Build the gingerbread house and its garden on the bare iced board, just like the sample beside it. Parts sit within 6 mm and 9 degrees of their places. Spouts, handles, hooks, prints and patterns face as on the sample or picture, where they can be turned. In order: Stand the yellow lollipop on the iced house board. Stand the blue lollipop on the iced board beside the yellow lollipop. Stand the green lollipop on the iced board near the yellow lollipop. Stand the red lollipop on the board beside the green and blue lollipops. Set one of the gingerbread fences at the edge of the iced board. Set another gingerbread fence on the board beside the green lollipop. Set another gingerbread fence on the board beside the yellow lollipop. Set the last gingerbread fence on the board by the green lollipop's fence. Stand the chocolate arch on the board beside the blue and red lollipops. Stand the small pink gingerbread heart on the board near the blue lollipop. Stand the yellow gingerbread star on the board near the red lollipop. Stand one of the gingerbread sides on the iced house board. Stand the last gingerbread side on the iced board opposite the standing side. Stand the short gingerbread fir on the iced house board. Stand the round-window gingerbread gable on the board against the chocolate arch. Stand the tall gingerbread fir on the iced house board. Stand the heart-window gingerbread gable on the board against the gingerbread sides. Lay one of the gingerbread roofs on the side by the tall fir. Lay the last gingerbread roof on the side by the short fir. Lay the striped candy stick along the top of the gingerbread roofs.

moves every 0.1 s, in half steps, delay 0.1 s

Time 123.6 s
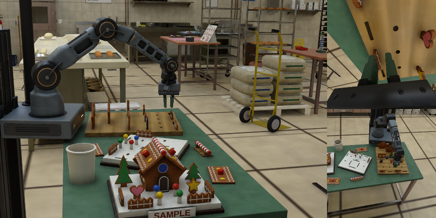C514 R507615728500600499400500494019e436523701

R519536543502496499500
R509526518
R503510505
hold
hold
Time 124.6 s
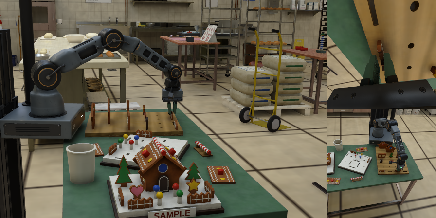C514 R510625736500600500400500491014e441534707

R500516500
R500506500500500500497
hold
hold
R500474500
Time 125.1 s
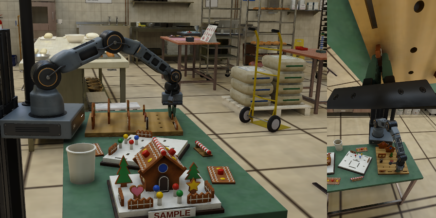C514 R510629736500600500400500491007e442536708

R499450496500502500497
R494438473500504500500
R484448443500506500500
R478464416500508500500
R471480399500512500500
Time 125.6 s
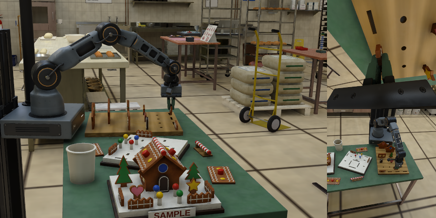C514 R508617728500600500400500494007e439528704

R468488391500512500500
R463486390500512500500
R459486392498512501500
R458488394498514501500
R454488396498514501500
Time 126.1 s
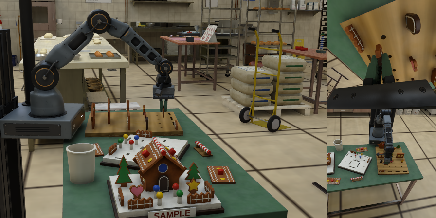C514 R498613700500600500400500505007e432514690

R451486398500514500500
R445486400500512500500
R442488402498512501500
R438488404498512501500
R433488408498512501500
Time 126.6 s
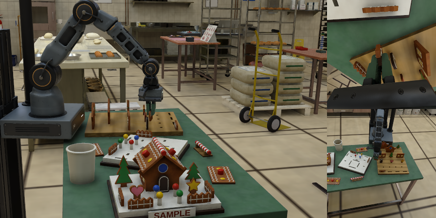C514 R484610674500600500401500517007e422505678

R431492411500512500500
R433502417500512500500
R439526427498510501500
R451546441498508501500
R471560464498506501500
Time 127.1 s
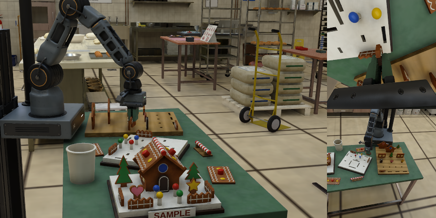C514 R467612653500600500404500527007e412500670

R486556483
R494536494
R499512498
hold
hold
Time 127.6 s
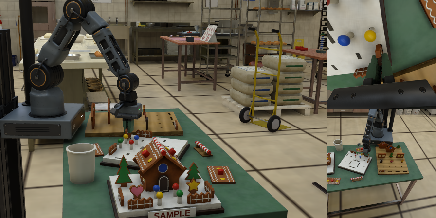C514 R464621649500600500404500529007e416503666

R501502502
R500504500
R500508500
R500510500
R500514500
R500518500
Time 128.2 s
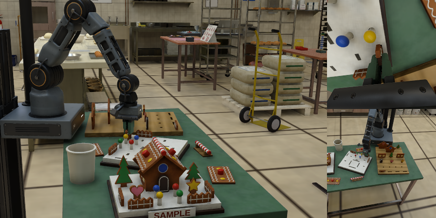C514 R464623649500600500404500529007e418504666

R500520500
R500518500
hold
hold
R500502500
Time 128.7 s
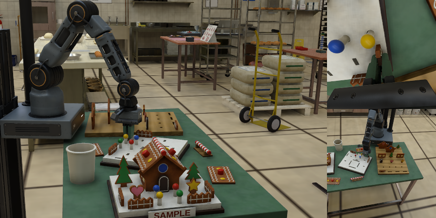C514 R464627649500600500404500529007e420506665

R500502500500500500512
hold
hold
hold
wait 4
R501476502
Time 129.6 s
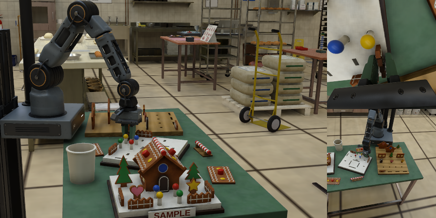C514 R464627649500600500404500529019e420506665

R505452504
R522446522500496500500
R543456539500490500500
R561474555500486500500
R572490565500484500500
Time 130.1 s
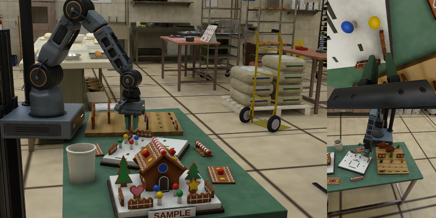C514 R469618654500600500403500526019e416502669

R576500570500482500500
R578502570500482500500
R577502571502484499500
R577502571502484499500
R578502570500482500500
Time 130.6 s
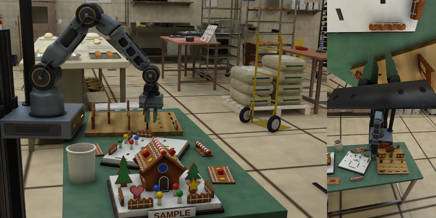C514 R488616671500600499401500511019e426509676

R578502570500482500500
R576504570502482499500
R571506566502484499500
R557514553500488500500
R542520537500492500500
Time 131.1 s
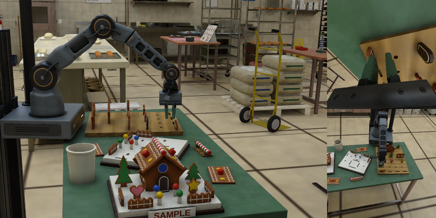C514 R508617689500600500400500495019e438520684

R521516517502494499500
hold
R500500500
hold
R500502500500500500495
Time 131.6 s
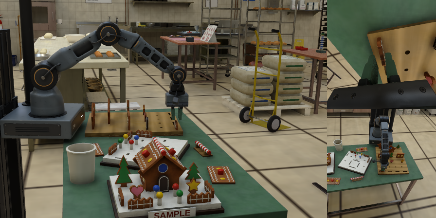C514 R514620694500600500400500491019e442526687

R500510500500502500500
R500520500
R500532500
R500538500
R500530500500500500496
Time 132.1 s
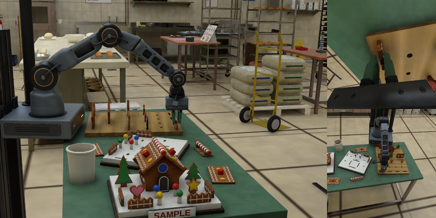C514 R514625694500600500400500491014e443528687

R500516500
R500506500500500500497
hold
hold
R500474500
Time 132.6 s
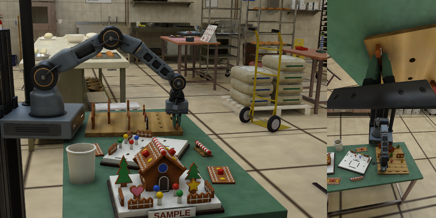C514 R514628694500600500400500491007e445530687

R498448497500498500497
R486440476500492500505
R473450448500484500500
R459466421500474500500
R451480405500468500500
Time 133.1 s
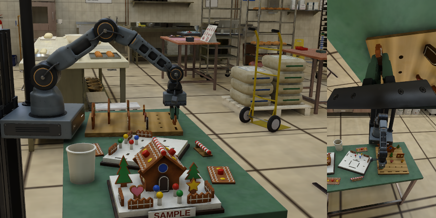C514 R510617688500600500401500483008e440523684

R448488400498466501500
R447490399498466501500
R445490400498466501500
R445488400498464501500
R447488399498464501500
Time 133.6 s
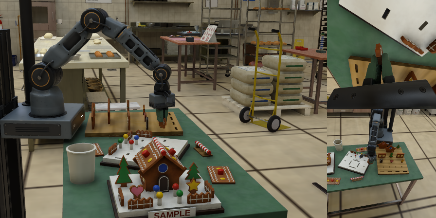C514 R496614661500600500411500454007e431513673

R447488399500466500500
R447490399500466500500
R447488399498464501500
R447488399498464501500
R445490400498466501500
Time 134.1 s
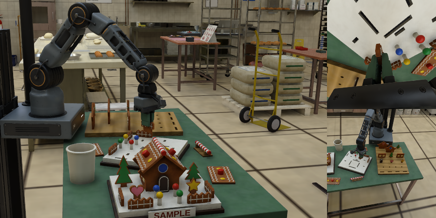C514 R482611635500600500431500428007e422508662

R445490400498466501500
R448492400498466501500
R450500404498466501500
R452510410498468501500
R457526418498472501500
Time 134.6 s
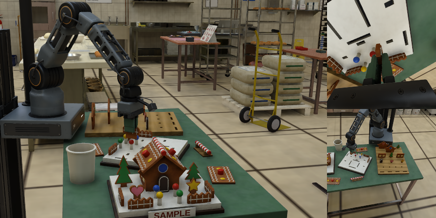C514 R468609609500600500456500410007e415507651

R463542431500476500500
R476554453500484500500
R488552475500490500500
R496534491
hold
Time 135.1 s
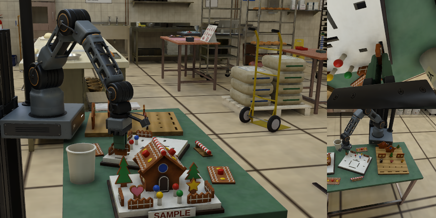C514 R461621596500600501471501404007e416513641

hold
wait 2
R500502500
R503504501
R503508501
R502512499
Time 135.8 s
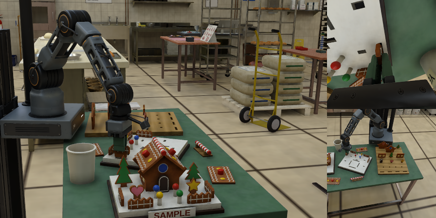C514 R461622596500600500471500404007e417514640

R500516500
R500518500
R500518500
R500516500
R500510500
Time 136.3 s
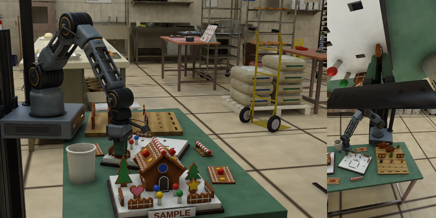C514 R461626596500600501471500404007e418517639

hold
hold
R500504500499500498512
hold
hold
hold
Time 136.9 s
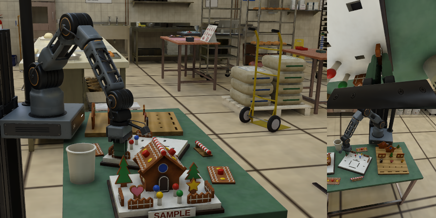C514 R461627596500600500471500404011e418517639

hold
hold
hold
hold
R500472500
R501446504500502500500
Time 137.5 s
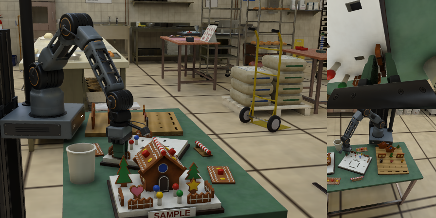C514 R461627596500600500471500404019e418517639

R505434526500508500500
R510440551501518502500
R519458579500528500500
R522476598500534500500
R523490610500538500500
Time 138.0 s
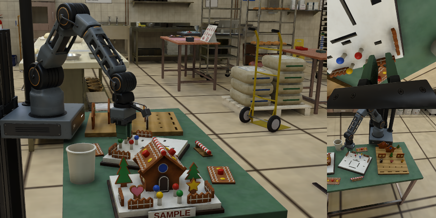C514 R464613608500600500456500410019e414508648

R524498614500540500500
R525500616502540499500
R525500616502540499500
R526500615502542499500
R526500615502542499500
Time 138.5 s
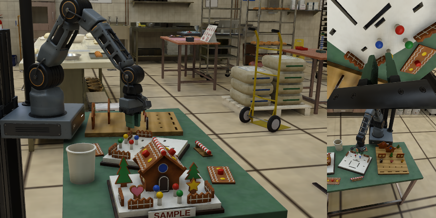C514 R470612638500600499427499431019e414503662

R526500615503540501500
R525500616503540501500
R525500616502540499500
R525500616502540499500
R526500615502540499500
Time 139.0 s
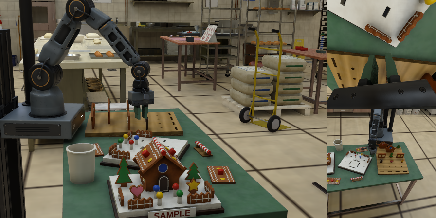C514 R477611668500600499407500462019e416502674

R526502610502540499500
R521512592502534499500
R515520569503524501500
R510518537501512502500
R505508511500504500500
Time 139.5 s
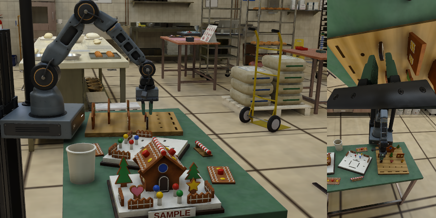C514 R482614691500600500400500490019e421504684

R500500500
hold
R500500500
hold
R500504500500500500495
R500512500
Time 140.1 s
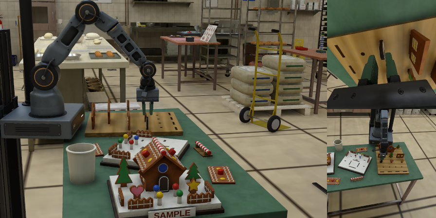C514 R482614692500600499400500491019e421505685

R499520498500498500500
R499526498
R500524500500500500495
R500518500
R500508500500500500497
